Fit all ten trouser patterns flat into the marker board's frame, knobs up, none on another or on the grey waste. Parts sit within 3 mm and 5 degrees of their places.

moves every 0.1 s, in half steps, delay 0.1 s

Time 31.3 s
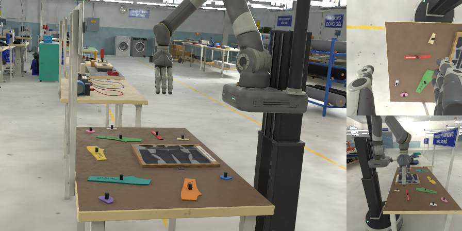C511 R490574824500600500520500402152t500408676i530590678m500590678r470590678e556446779

hold
B496500501
B486500504
B473500507
B461500510
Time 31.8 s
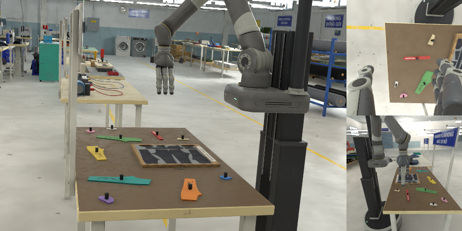C511 R495574824500600500521500402152t500408676i530590678m500590678r470590678e562446780

B451499513
B444499516
B441499515
B440499515
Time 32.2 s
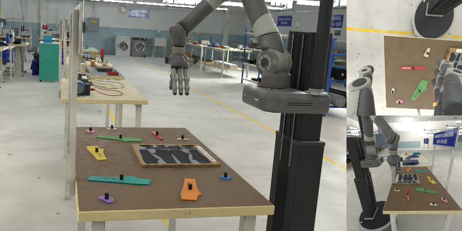C511 R518574824500600500526500403152t500408676i530590678m500590678r470590678e583446783

B443499514
B449499513
B458500511
B469500507
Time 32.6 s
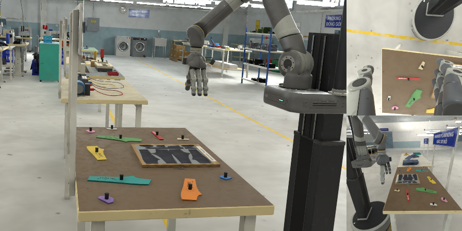C511 R535573826500600500529500404152t500408676i530590678m500590678r470590678e604446788

B482500505
hold
hold
hold
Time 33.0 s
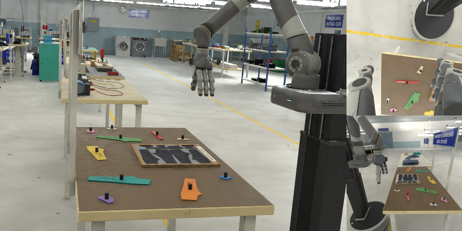C511 R538574826500600500530500405152t500408676i530590678m500590678r470590678e608446788

hold
hold
hold
hold
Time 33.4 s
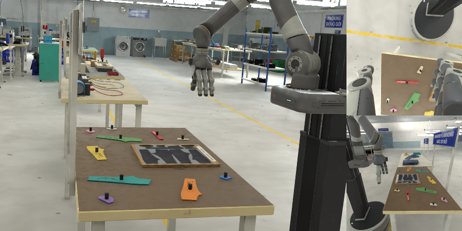C511 R538574826500600500530500405152t500408676i530590678m500590678r470590678e608446788

R500506500e500506500
R500518500e500518500
R500534500e500532500
R500546500e499542501
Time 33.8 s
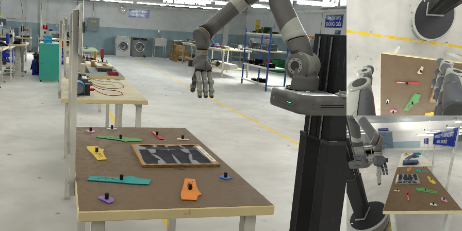C511 R538578826500600500530500405152t500408676i530590678m500590678r470590678e608450789

R500550500e497546503
R500548500e499544501
R501544499e500542500
R501542499e500540500
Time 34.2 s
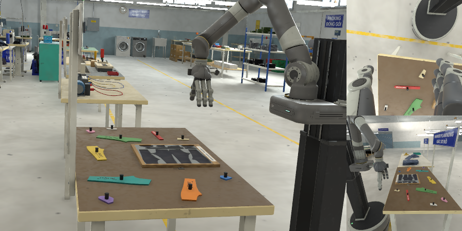C511 R538590826500600500530500405152t500408676i530590678m500590678r470590678e607460789

R500538500e501538499
R500538500e500540500
R500538500e501540499
R500534500e503538497
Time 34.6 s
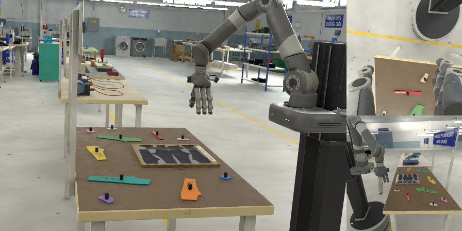C511 R538598826500600500530500405152t500408676i530590678m500590678r470590678e607469789

R500522500e506532494
R500508500
hold
hold
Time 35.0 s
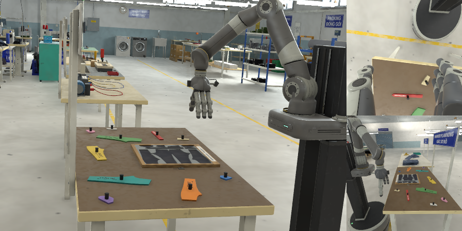C511 R538600826500600500530500405152t500408676i530590678m500590678r470590678e608473788

hold
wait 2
Ri500507497r500507497
Ri500517491r500517491
Ri500523487r500523487
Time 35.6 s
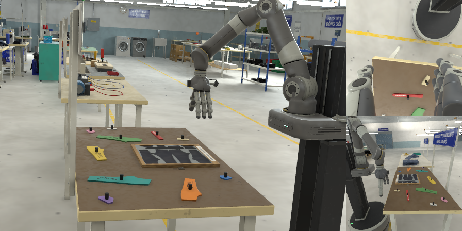C511 R538601826500600500530500405152t500408676i530593677m500590678r470593677e608473788

Ri500522486r500522486
Ri500516489r500516489
Ri500511492r500511492
Ri500507495r500507495
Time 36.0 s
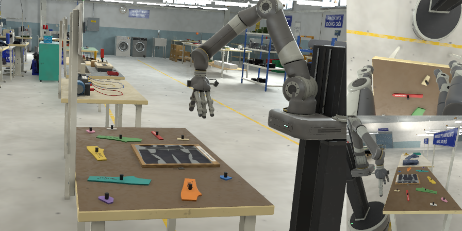C511 R538601826500600500530500405152t500407676i530618662m500590678r470618662e608473788

Ri500505496r500505496
Rt500505500i500503497m500495500r500503497
R499500499t500512500m500488500
R499500496500502500500
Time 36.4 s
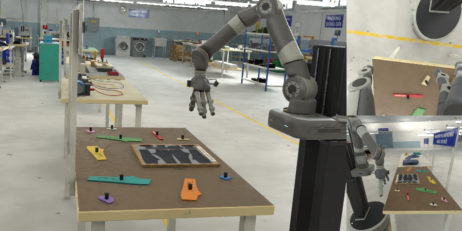C511 R538601826500600500530500405152t500410676i530624657m500587679r470624657e608473788

R494500489500504500500t500510499m500490499
R491500483500506500500t500508499m500490499
R488500478499508499500t500507500m500489500
R488500475497510500500t500507500m500488500
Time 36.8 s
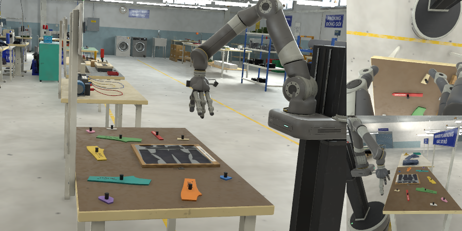C511 R536601823500600500526500404126t500423676i530624657m500572678r470624657e607473787

R487500473497510500500t500507500m500487500
R487500473500510500500t500507500m500488500
R487500473500510500500t500508500m500488500
R487500473497510500500t500508499m500488500
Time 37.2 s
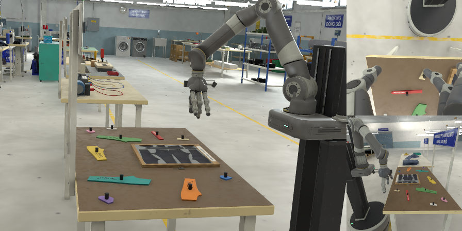C511 R534601817500600499518499402104t500430676i530624656m500558678r470624656e606473785

R487500473497512500500t500509500m500488500
R487500473497512500500t500509500m500488500
R487500473499510499500t500510500m500488500
R487500476500510500500t500510500m500488500
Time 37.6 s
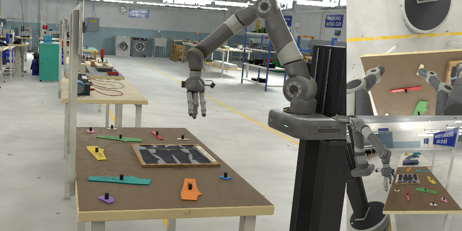C511 R530601810501600497509497400078t500441676i530624656m500542678r470624656e604473784

R487500473499510501500t500510500m500488500
R487500473497510500500t500510500m500495500
R487500473497510500500t500512500m500495500
R487500473497510500500t500512500m500496500
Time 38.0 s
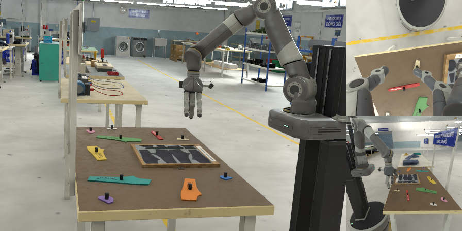C511 R527601804500600496501496400057t500452676i530624656m500533678r470624656e602473782

R487500473497510500500t500512500
R487500473499510501500t500512500m500498500
R487504473500510500500t500503499i500499501m500494499r500499501
R487510473499510499500t500512497i500497503m500480494r500497503
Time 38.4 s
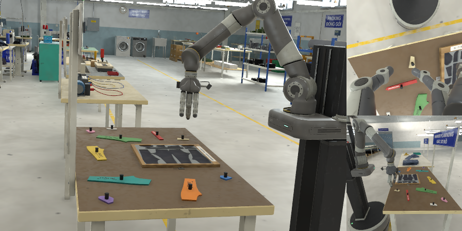C511 R524601799500600495494495400042t500463676i530624656m500529678r470624656e601473780

R487522473497510500500t500503499i500500501m500498499r500500501
R488534475499510501500t500512498i500497503m500490497r500497503
R488544475499510501500t500500501i500501499m500512503r500501499
R488548478499508501500i500501499r500501499
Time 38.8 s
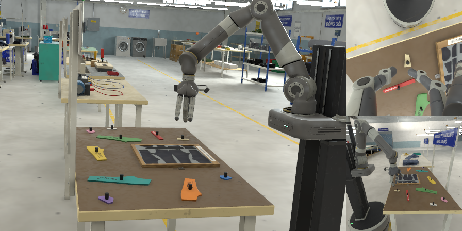C511 R521608793499600494484494401024t500472674i530622659m500519675r470622659e596476780

R490544485499506501500
R494534489t500498501
R500520494
R501508499
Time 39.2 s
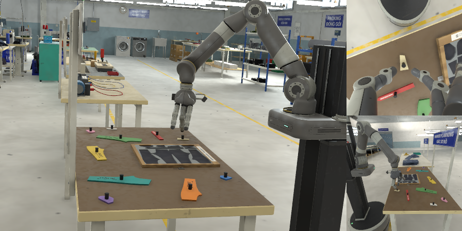C511 R520616790499600493482493402036t500469676i530625657m500529678r470625657e591479781

R500502500
hold
hold
hold
R500510500t500505500m500496500
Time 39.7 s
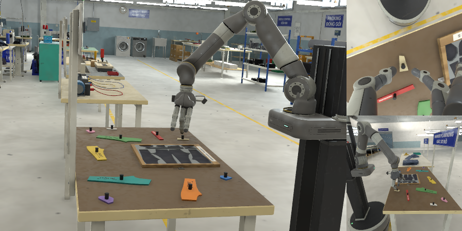C511 R520616790499600493482493402037t500468676i530625657m500529678r470625657e591479781

R500522500
R500526500t500505500m500496500
R500524500t500505500m500496500
R500516500t500505500m500496500
